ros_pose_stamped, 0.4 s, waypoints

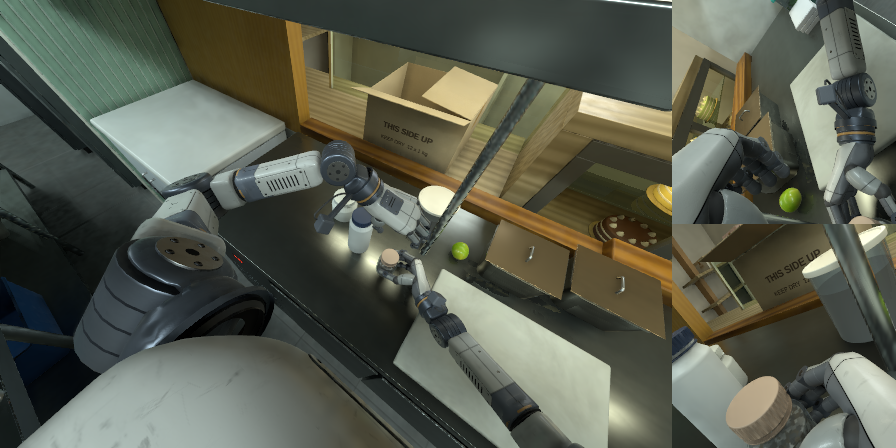R 417 101 53, -7 93 -36, 99 10 6, 46, tips 15 17 124, 20 76 126, 4 78 125, -13 78 122, -28 72 109. L 393 99 231, 30 -9 -95, -11 99 -13, 65, tips 15 -7 124, 21 -87 125, 4 -87 125, -13 -87 121, -27 -89 109. Head 37 54. Camera 98 44 650, 46 35 -81, 61 -80 0
right_pose: {position: {x: 0.4169, y: 0.1011, z: 0.0534}, orientation: {x: -0.539, y: -0.623, z: -0.400, w: 0.402}}
right_gripper: {position: 0.0455}
right_thumb: {thumb_x: 0.0145, thumb_y: 0.0166, thumb_z: 0.1244}
right_index: {index_x: 0.0203, index_y: 0.0760, index_z: 0.1255}
right_middle: {middle_x: 0.0036, middle_y: 0.0782, middle_z: 0.1252}
right_ring: {ring_x: -0.0128, ring_y: 0.0775, ring_z: 0.1217}
right_little: {little_x: -0.0277, little_y: 0.0723, little_z: 0.1092}
left_pose: {position: {x: 0.3932, y: 0.0991, z: 0.2306}, orientation: {x: -0.064, y: 0.985, z: -0.057, w: 0.148}}
left_gripper: {position: 0.0653}
left_thumb: {thumb_x: 0.0150, thumb_y: -0.0069, thumb_z: 0.1241}
left_index: {index_x: 0.0210, index_y: -0.0869, index_z: 0.1252}
left_middle: {middle_x: 0.0041, middle_y: -0.0875, middle_z: 0.1254}
left_ring: {ring_x: -0.0128, ring_y: -0.0870, ring_z: 0.1213}
left_little: {little_x: -0.0272, little_y: -0.0888, little_z: 0.1093}
head: {pan: 0.651, tilt: 0.950}

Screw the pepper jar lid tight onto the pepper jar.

right_pose: {position: {x: 0.4169, y: 0.1012, z: 0.0504}, orientation: {x: -0.540, y: -0.623, z: -0.399, w: 0.402}}
right_gripper: {position: 0.0306}
right_thumb: {thumb_x: 0.0166, thumb_y: 0.0617, thumb_z: 0.1074}
right_index: {index_x: 0.0200, index_y: 0.0500, index_z: 0.1184}
right_middle: {middle_x: 0.0039, middle_y: 0.0634, middle_z: 0.1212}
right_ring: {ring_x: -0.0120, ring_y: 0.0698, ring_z: 0.1205}
right_little: {little_x: -0.0276, little_y: 0.0726, little_z: 0.1091}
left_pose: {position: {x: 0.3904, y: 0.0977, z: 0.2344}, orientation: {x: -0.087, y: 0.980, z: -0.069, w: 0.165}}
left_gripper: {position: 0.0652}
left_thumb: {thumb_x: 0.0156, thumb_y: -0.0068, thumb_z: 0.1247}
left_index: {index_x: 0.0210, index_y: -0.0873, index_z: 0.1252}
left_middle: {middle_x: 0.0041, middle_y: -0.0873, middle_z: 0.1254}
left_little: {little_x: -0.0271, little_y: -0.0888, little_z: 0.1093}
